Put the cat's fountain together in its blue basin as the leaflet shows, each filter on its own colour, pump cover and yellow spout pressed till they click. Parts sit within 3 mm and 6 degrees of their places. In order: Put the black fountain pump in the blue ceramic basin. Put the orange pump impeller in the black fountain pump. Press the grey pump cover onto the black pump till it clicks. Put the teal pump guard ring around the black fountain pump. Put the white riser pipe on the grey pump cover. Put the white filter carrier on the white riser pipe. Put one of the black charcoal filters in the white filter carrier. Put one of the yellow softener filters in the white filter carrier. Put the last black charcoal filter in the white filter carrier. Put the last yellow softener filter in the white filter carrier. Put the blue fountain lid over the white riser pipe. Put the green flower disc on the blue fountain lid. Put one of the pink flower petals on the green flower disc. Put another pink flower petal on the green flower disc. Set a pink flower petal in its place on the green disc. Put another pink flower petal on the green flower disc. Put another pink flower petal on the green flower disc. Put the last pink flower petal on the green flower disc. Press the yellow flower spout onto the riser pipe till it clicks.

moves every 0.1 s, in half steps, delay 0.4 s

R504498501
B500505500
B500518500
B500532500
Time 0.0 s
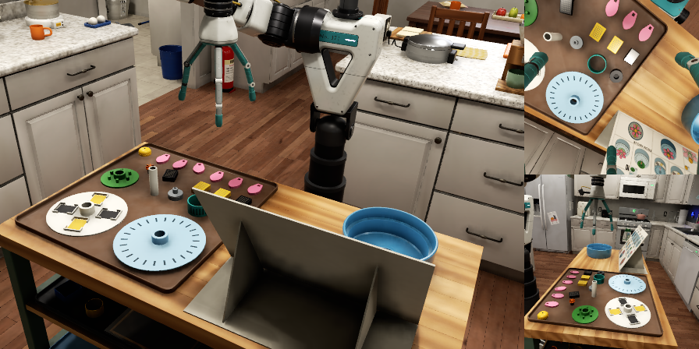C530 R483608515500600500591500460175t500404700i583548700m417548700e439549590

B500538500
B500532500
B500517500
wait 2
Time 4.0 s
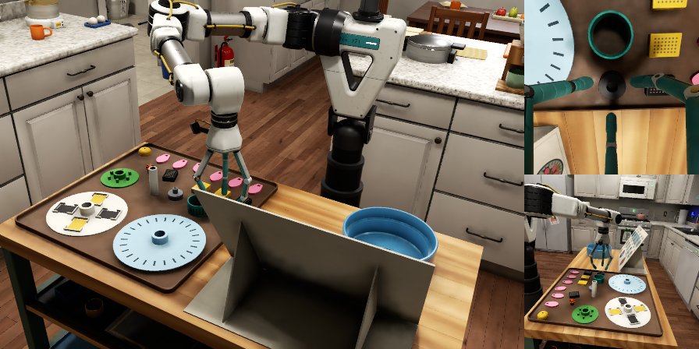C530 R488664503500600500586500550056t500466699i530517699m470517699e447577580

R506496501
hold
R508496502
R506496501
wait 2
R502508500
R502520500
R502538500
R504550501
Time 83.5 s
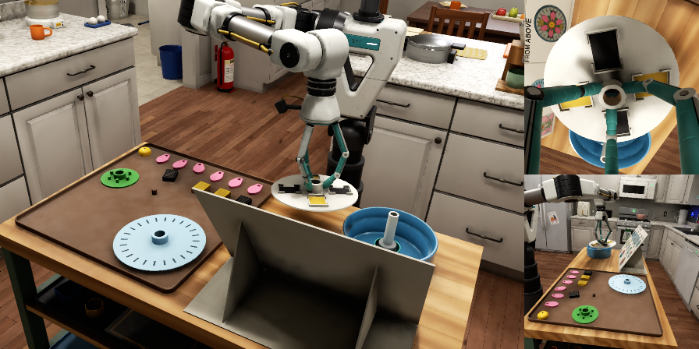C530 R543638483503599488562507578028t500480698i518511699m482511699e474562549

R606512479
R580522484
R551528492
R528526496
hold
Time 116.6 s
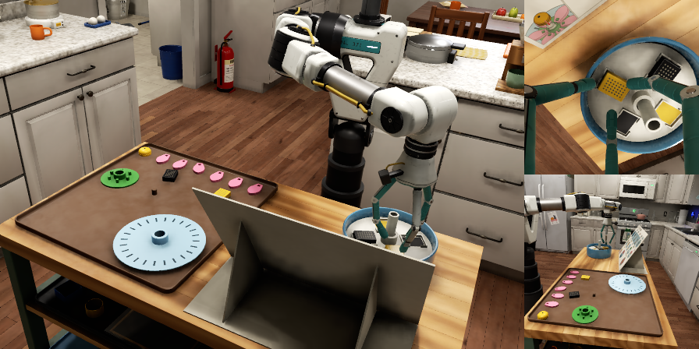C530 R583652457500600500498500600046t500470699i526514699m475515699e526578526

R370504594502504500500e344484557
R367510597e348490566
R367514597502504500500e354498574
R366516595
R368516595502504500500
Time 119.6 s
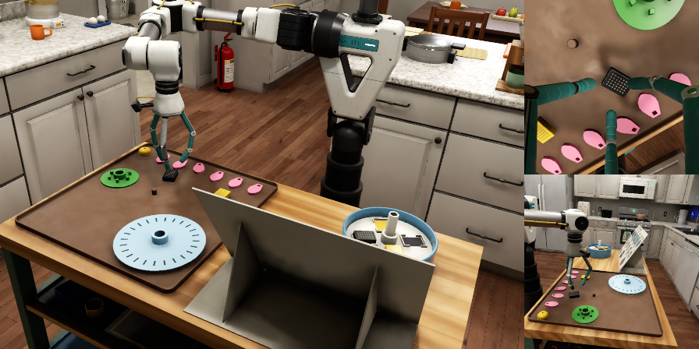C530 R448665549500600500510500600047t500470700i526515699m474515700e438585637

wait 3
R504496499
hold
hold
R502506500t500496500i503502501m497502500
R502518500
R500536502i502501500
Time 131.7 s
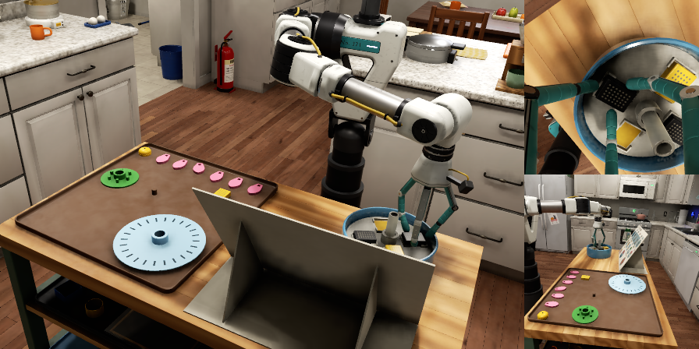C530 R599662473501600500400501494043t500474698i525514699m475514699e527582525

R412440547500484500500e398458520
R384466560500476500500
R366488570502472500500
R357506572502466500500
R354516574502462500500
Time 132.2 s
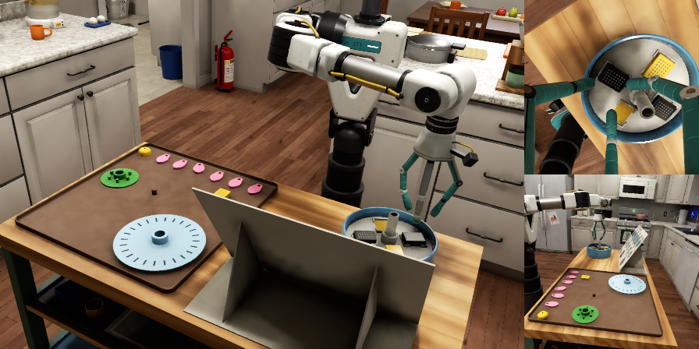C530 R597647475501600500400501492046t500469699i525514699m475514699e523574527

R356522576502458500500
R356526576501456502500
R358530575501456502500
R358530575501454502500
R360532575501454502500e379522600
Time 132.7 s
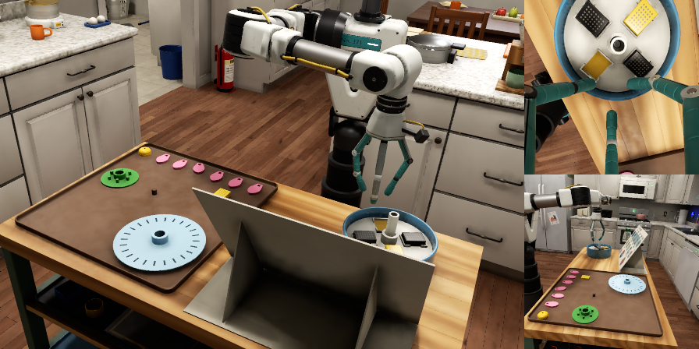C530 R572644486501600500404501473047t500470699i526515699m474515699e496571534

R358532575501454502500e388520606
R358532575502454500500e391522618
R359530573502454500500e400522624
R359530573500456500500
R361528573500460502500
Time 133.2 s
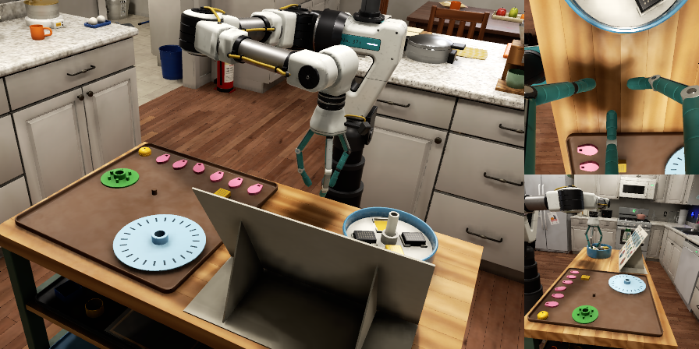C530 R543650500501600500416500446047t500470699i526515699m474515699e469575550

R361526573500462502500
R363524572501466502500
R375524566501472502500
R389524559501478502500
R412530547501484502500
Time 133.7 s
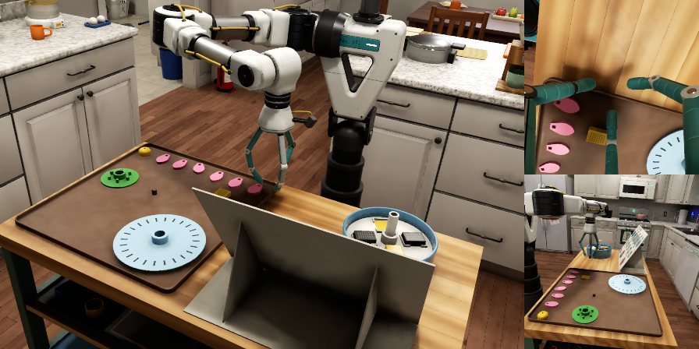C530 R515656514501600499436500423047t500470699i526515699m474515699e449579575

R438534536
R462534522502494500500
R481526510
R495516505
hold
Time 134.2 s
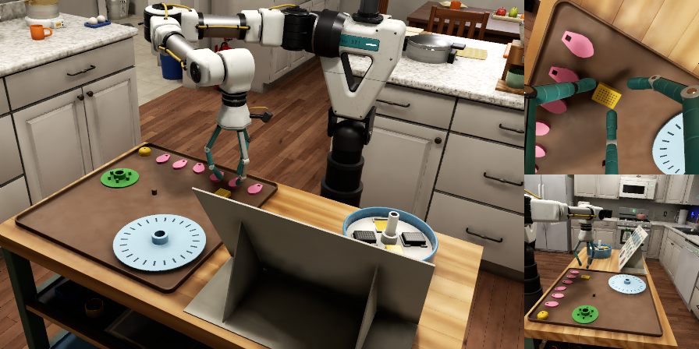C530 R491661526500600500451500413047t500470699i526515699m474515699e440584599

hold
hold
hold
hold
hold
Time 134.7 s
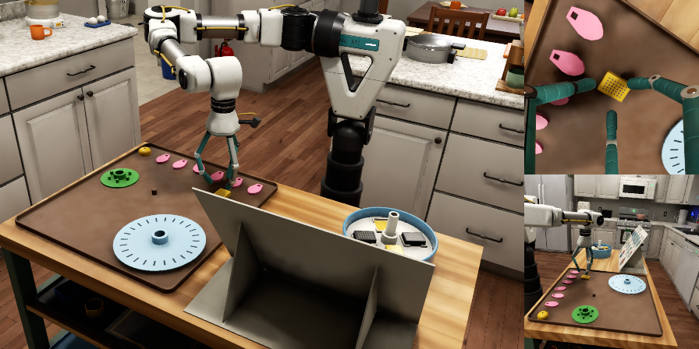C530 R486667529500600500454500411047t500470699i526515699m474515699e439586603

R504498499
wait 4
R502506500t500496500i503502500m496502500e499498504
R501518502e499502506
R501534502e499510504
R501544504e499514504
R501544502
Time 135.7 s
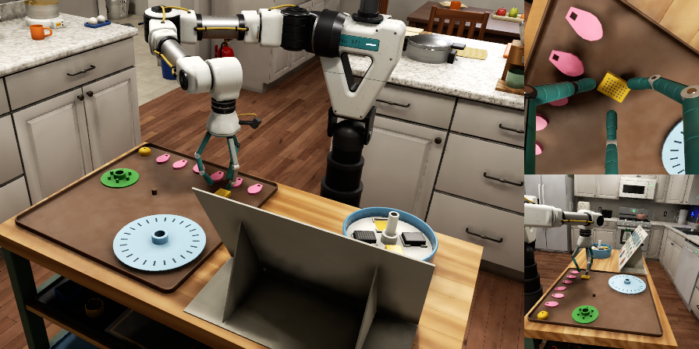C530 R486667529500600500453500412047t500470699i526515699m474515699e439586603

R503534503
R504520501
hold
hold
hold
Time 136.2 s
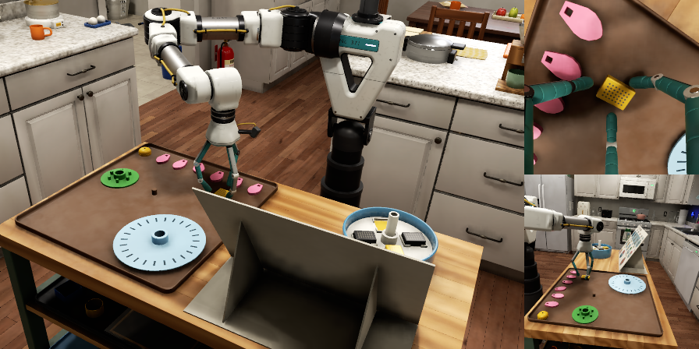C530 R486674529500600501453501412055t500466699i529517699m470517699e439587603

hold
Rt500502500i498499500m502499500
Rt500507500i493496500m507496500
Rt500511500i490495500m510494500
Rt500501500i498499500m502499500
Rt500505499i493496498m507496498
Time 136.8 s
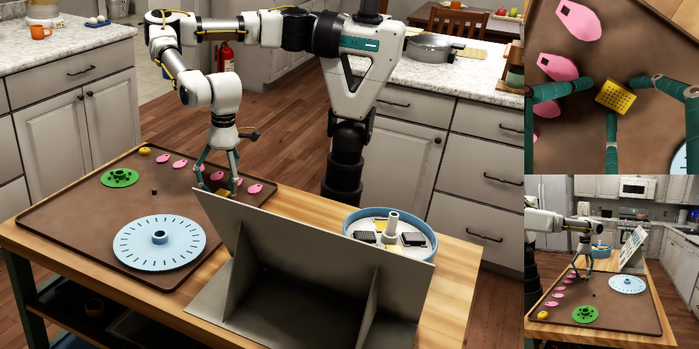C530 R486676529500600500453500412055t500466699i529517699m470517699e439588602

Rt500508497i488493496m512494496
Rt500510497i487493496m513493496
Rt500506499
hold
hold
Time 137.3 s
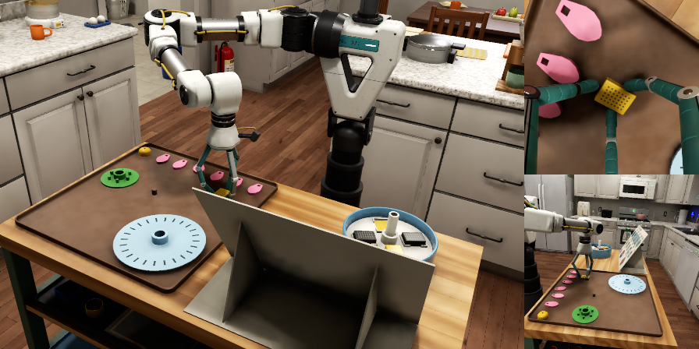C530 R486676529500600500453500412036t500476698i521511699m478512699e439588602

hold
R502486500
R504472501
R514448495
R531430489
R566428473500494500500
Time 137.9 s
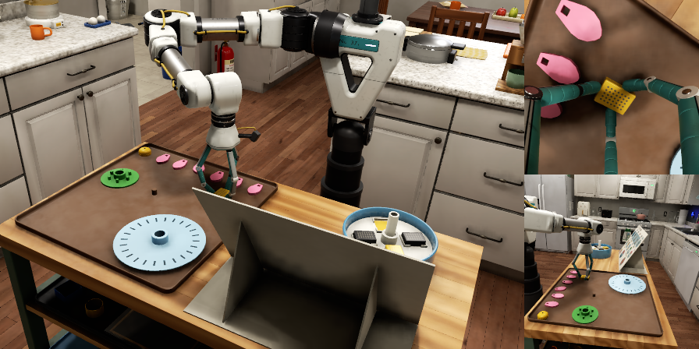C530 R486676529500600500453500412034t500478698i521511698m478511698e439588602

R603436459500488500500
R631448445500484500500e536474385
R647456439500480502500
R655458437500476500500
R657458437500474500500
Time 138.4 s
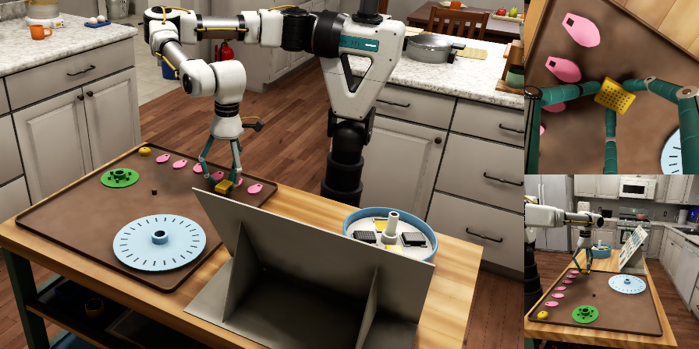C530 R489667528500600500454500411034t500478698i521511698m478511698e439585600

R657458437498472500500i487496497m513495497
R657460437498472500500e595476371
R657462437498470500500e604476377
R658464436500470500500e610478385
R658466436500472500500e619486391
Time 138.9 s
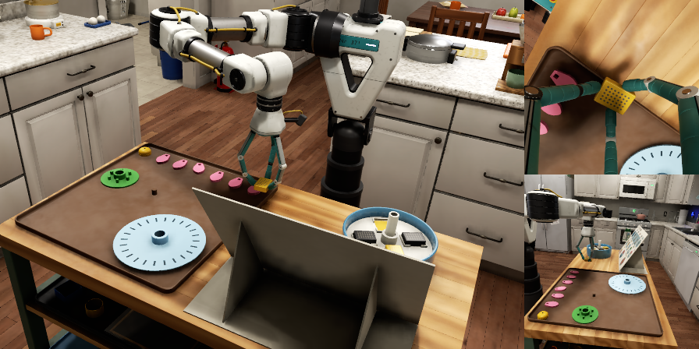C530 R516658516500600500466500406034t500478698i521511698m478511698e450581574

R658468436498472500500e625488401
R657468437499474498500e629486412
R655468439499476498500
R646476443498480500500
R630490449498484500500
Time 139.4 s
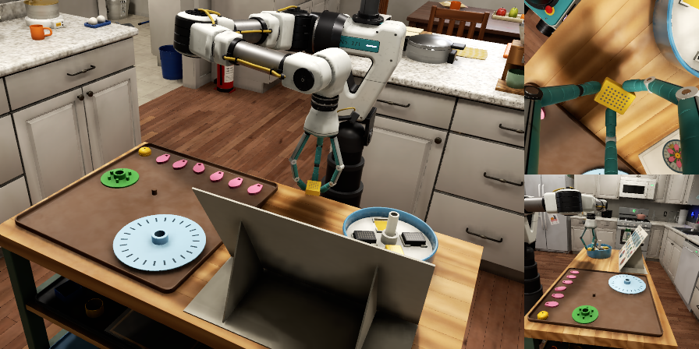C530 R546651503499600500485500401034t500478698i521511699m478511699e471576549

R600518461498488500500
R572546474m514496496
R541566485
R520570493i487495496
R509558498
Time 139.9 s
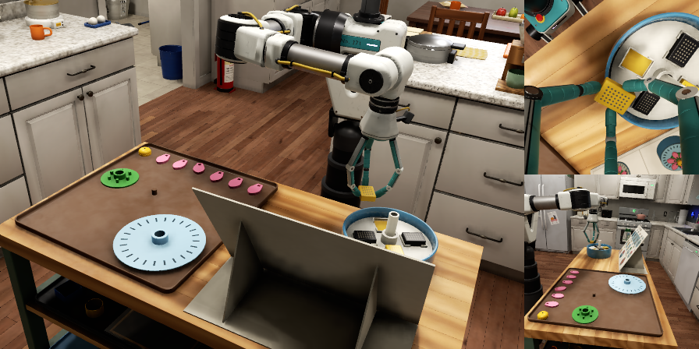C530 R574647492499600501500501400034t500478698i521511699m478511699e497574533

R506542501
R503524503
hold
hold
R502500500
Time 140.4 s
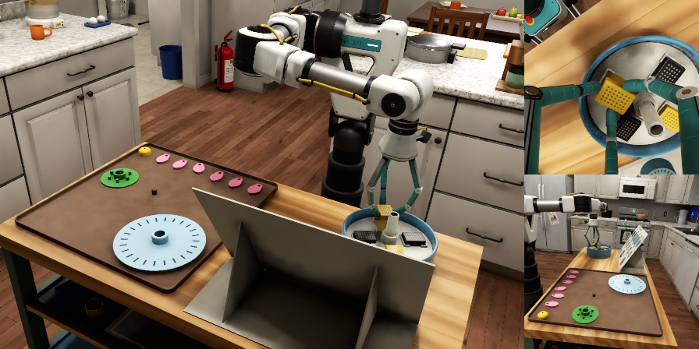C530 R583657488500600500503500400034t500478698i521511699m479512699e505580530

hold
Ri486496496
hold
R504500501500504500500
R506504499500506500500
R506506499
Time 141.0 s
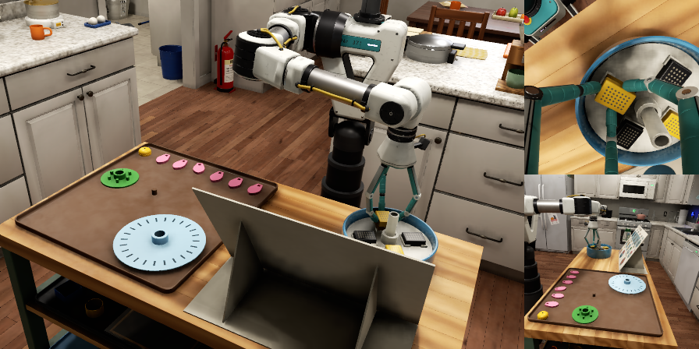C530 R583661488500600500503500400034t500478698i521511699m479512699e505582530

R506508501
R504508501
R502508500
R502506500
R502506500
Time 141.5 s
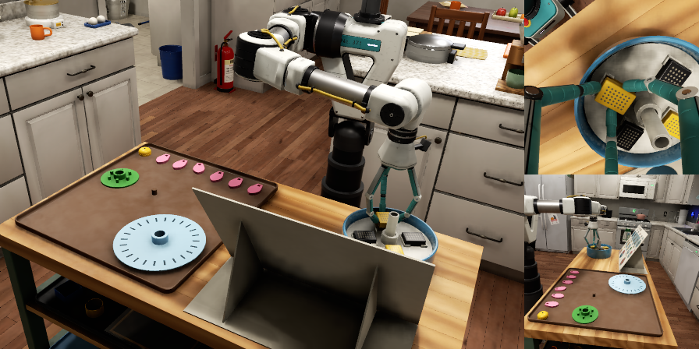C530 R584661488500600500501500400033t500478698i521511699m479512699e505582529

hold
R501504502m514496496
Rt500504499
hold
R502498500
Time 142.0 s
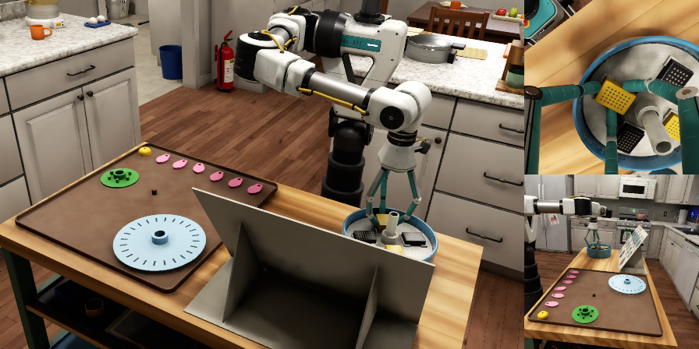C530 R584663488500600500501500400033t500478698i521511699m479512699e505583529

R504498501
hold
hold
hold
hold
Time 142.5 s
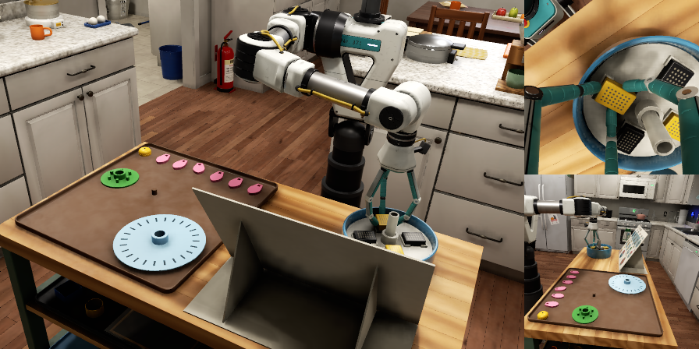C530 R584663488500600500501500400033t500478698i521511698m479512699e505583529

hold
R504498501
R502496500500498500500
hold
R502500500
R501502502
R501506502
hold
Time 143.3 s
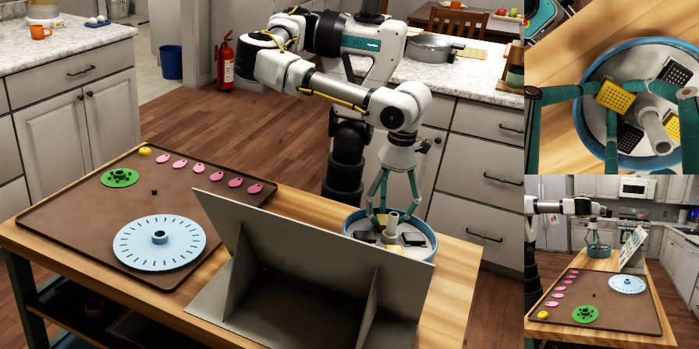C530 R584663488500600500501500400033t500478698i521511698m479512699e505583529

R502506500i486496496
hold
R502498500i486497497m515496496
Ri487497497
hold
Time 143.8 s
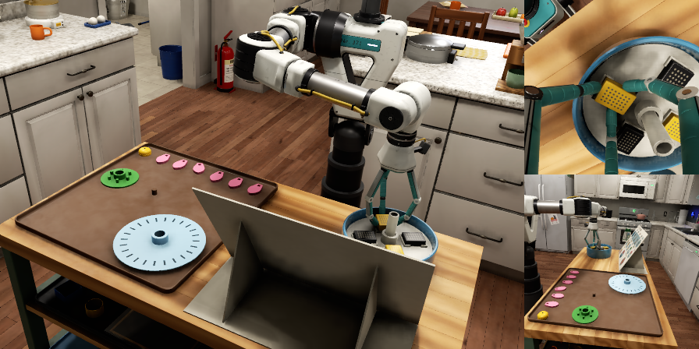C530 R584663488501600500502500400033t500478698i520511698m479512699e505583529

Ri486496496
hold
hold
R504500501t500502499i490498497m510497497
Rt500501500i497499500m503499500
Rt500499500i501500500m499500500
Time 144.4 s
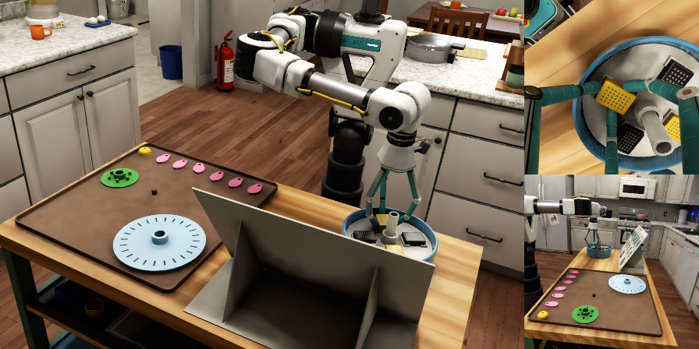C530 R584663488501600500502500400033t500478698i521512698m479512699e505583529

Rt500499500i501501500m499501500
Rt500498500i502501500m499501500
Rt500497500i502502500m499501500
Rm498501500
hold
Rt500497501i501501501m499501500
Rt500497501i502501501
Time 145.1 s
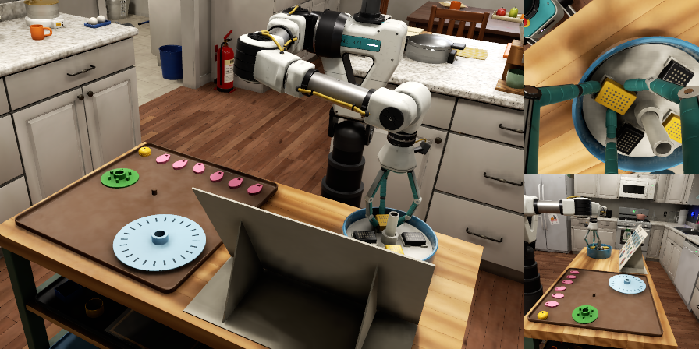C530 R584663488500600500502500400038t500476698i523512698m476513699e505583529

Rt500497501m499501500
Rt500497501
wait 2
R501492502t500497500
R501484502
R501476502t500496500
R502472499t500497501
R503476495t500497501
R503484488t500501500
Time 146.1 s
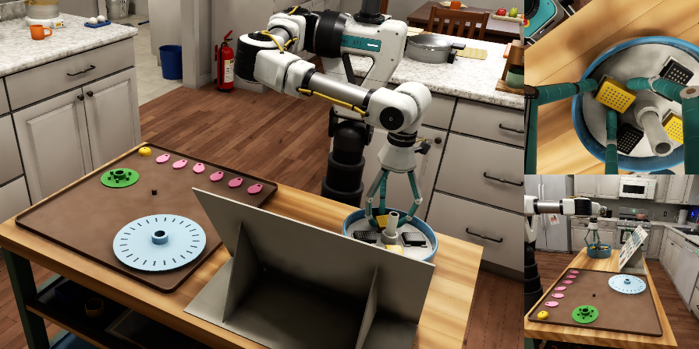C530 R584663488500600500502500400046t500472699i526515699m474515699e505583529

hold
hold
R502498499
hold
hold
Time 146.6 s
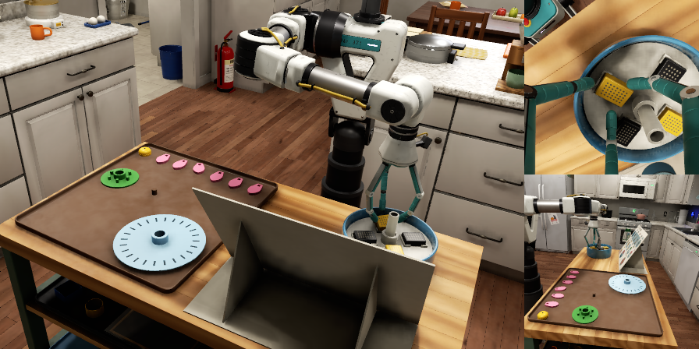C530 R584659487500600500502500400048t500468700i526515699m474515699e506581529

hold
hold
R501500502
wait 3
Rt500503500i498499500m502499500
Rt500508500i493496500m507496500
Rt500512500i490494500m510494500
Rt500512500i490494500m510494500
Rt500502499i497499499m502499499
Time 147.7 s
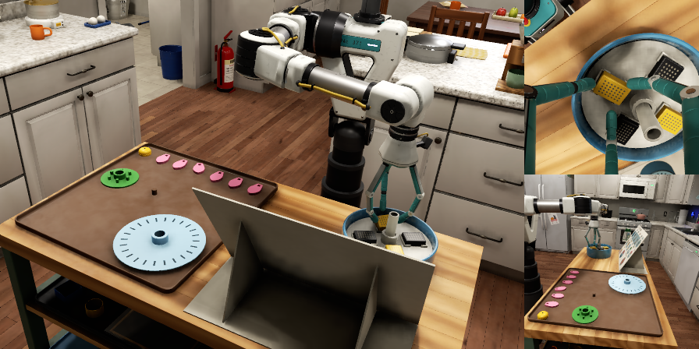C530 R584659486500600500502500400047t500469699i526515699m474515699e506581529

Rt500506498i492495497m508496497
Rt500503500i497499500m503498500
Rt500502500i498499500m502499500
Rt500505499i494496499m506497499
Rt500499501i501500501m499501501
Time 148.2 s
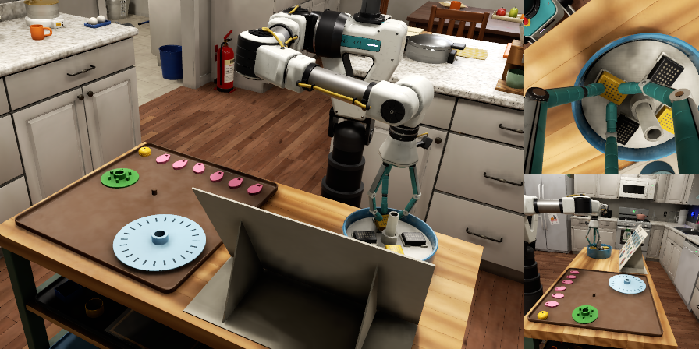C530 R584659486500600500502500400022t500482699i515509699m484509698e506581529

Rt500502500i497498500m502498500
Rt500498502i504502502m497501502
Rt500499501
Ri503502501
hold
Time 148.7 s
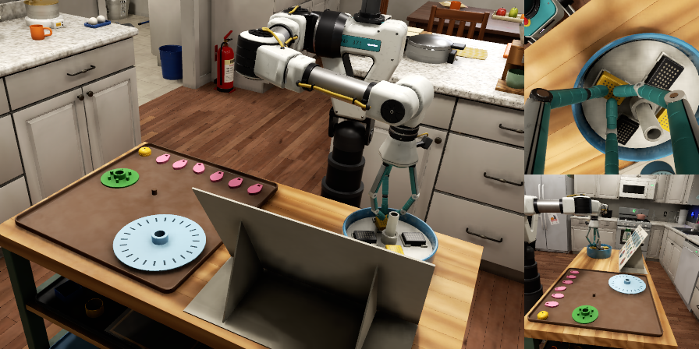C530 R584659486500600500502500400011t500487699i509505699m490506698e506581529

hold
hold
R501502502
R501504502
hold
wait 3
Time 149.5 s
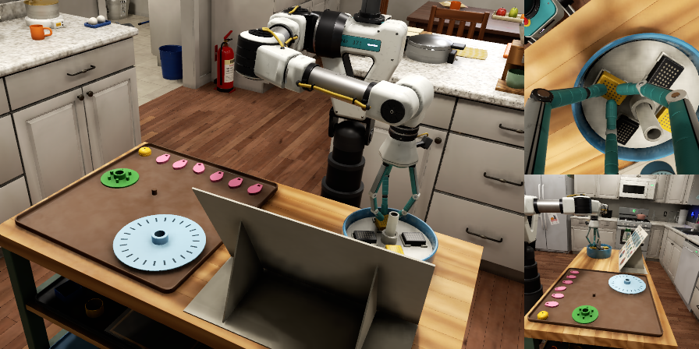C530 R584659486500600500502500400014t500486700i512507700m488506700e506581529

hold
R502500500
hold
R502502500
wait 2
Ri501501500
hold
R501498502
R500498502
R500500502i502501501
R500500502
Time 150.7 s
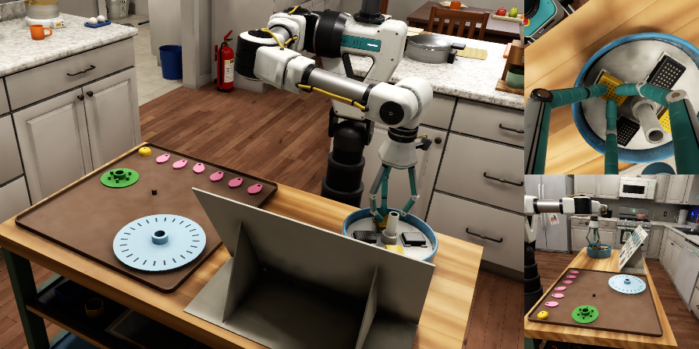C530 R584660486500600500502500400014t500486700i511507699m488506700e506582529

R500500502
hold
R500500502
Ri499499500
R501500502
hold
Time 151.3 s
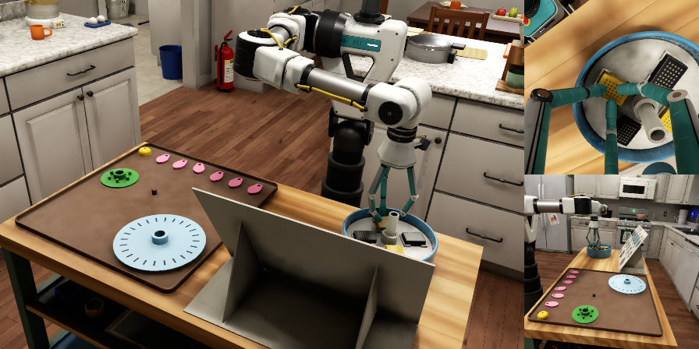C530 R583660486500600500502500400015t500486700i513508700m488506700e505582529

R504502501
hold
R504502501
hold
hold
R502502500
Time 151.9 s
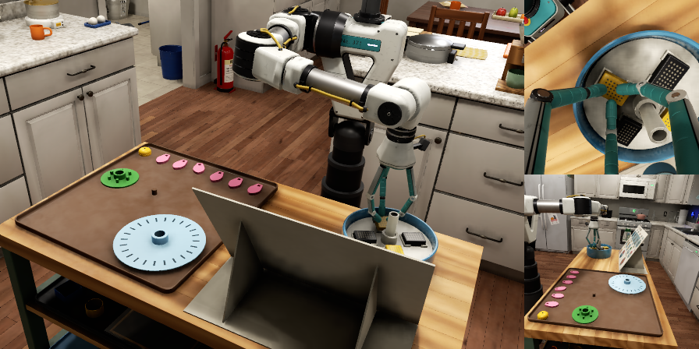C530 R583660487500600500502500400014t500486700i512507700m488506700e505582530

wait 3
R502494500t500495500i505503500m495503500
R504486501t500487500i511507500m489507500
R504476501t500481500i515509500m484510500
R503468503t500489500i510506500m490506500
R503466503t500497500i504502500m496502500
R501470502
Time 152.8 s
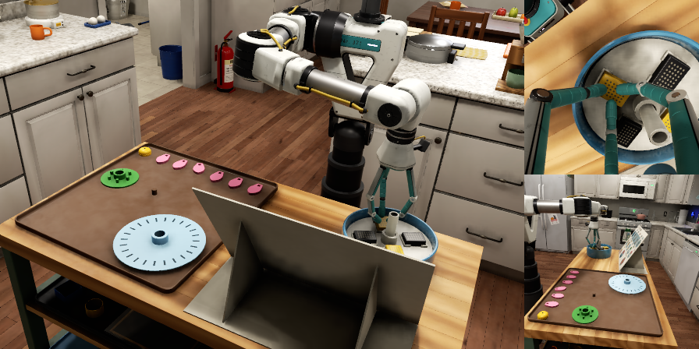C530 R583661486500600500502500400016t500485700i513507700m487507700e505582529

R502480500
R502488500
hold
hold
hold
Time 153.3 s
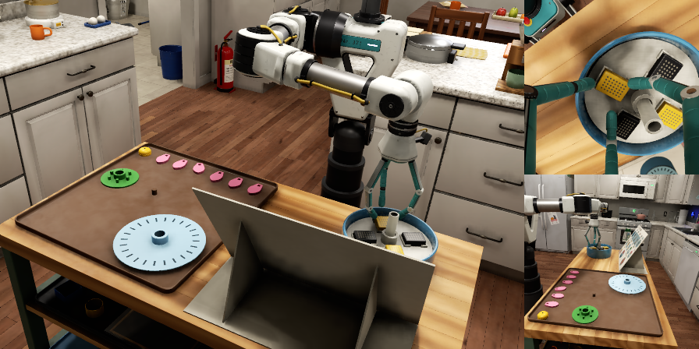C530 R583656487500600500502500400049t500469700i527515700m473515700e505579530

R504486501t500499500i501500500
R502472500
R498448501
R489430502500502502500
R460430503500508502500
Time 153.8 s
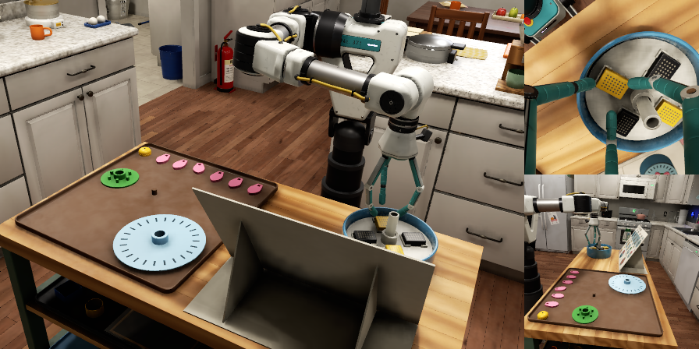C530 R583655486500600500502500400049t500469700i527515700m473515700e505579530

R427446503500514500500
R386472501500526500500
R359496503500536500500
R340510504502544500500
R333516509502552500500
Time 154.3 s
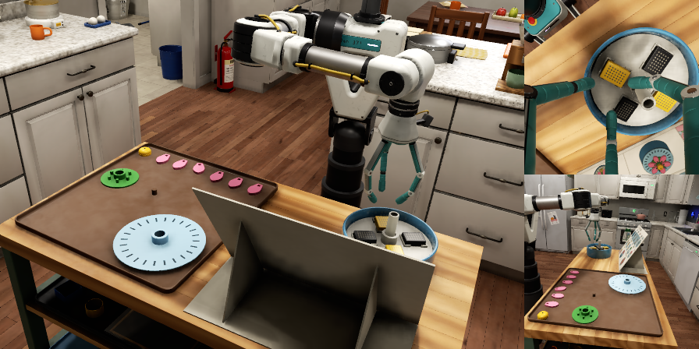C530 R580644486500600500500500400050t500468700i527515700m473515700e504574531

R331516510502558500500
R330514512500562500500
R332514513500564502500e400508583
R332516513500566502500e407504586
R331518508501568502500
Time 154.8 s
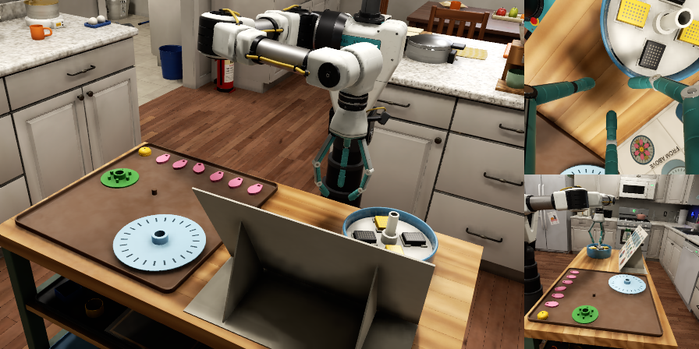C530 R551644487500600500474500404050t500468700i527515700m473515700e483574540

R332520506502570500500
R331524500502570500500
R332526496500568502500
R332526488500566502500
R334526480500562502500
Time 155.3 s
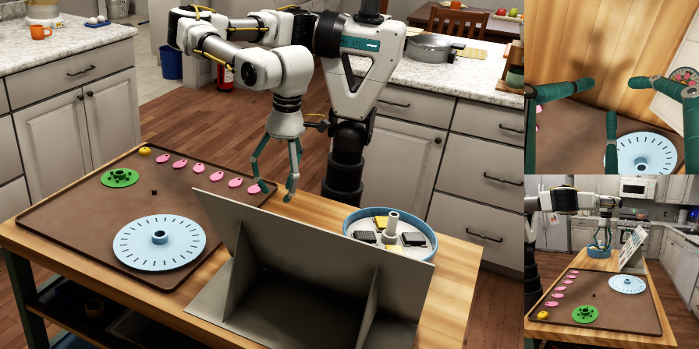C530 R518648488500600500435500424050t500468700i527515700m473515700e463575556

R336524470500558502500
R340524463500554502500
R353522460500546502500
R370522460500536502500
R395526464500526502500
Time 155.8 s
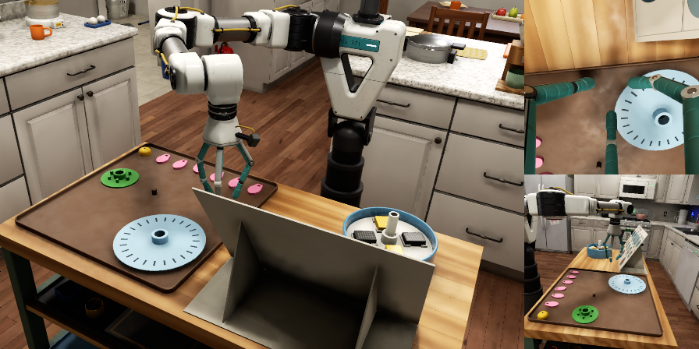C530 R485653486500600500409500459050t500468700i527515700m473515700e453579568

R422532473500518502500
R453532482
R475526492
R492518498
hold
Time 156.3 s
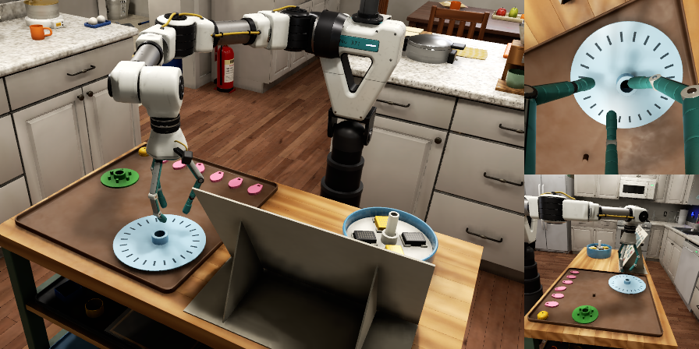C530 R459658478501600501401501485050t500468700i527515700m473515700e453583568

R502502500
hold
hold
hold
hold
